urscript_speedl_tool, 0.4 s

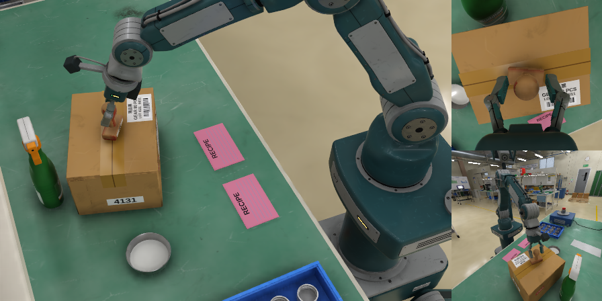R -237 852 820, -37 93 5, 2 -5 100, 49. Camera 1038, 0 77 64, 100 0 0

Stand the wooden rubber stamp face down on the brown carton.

speedl(in_tool([-0.001, -0.001, -0.004, 0.00, 0.00, 0.00]), a=5)
rq_move(0)
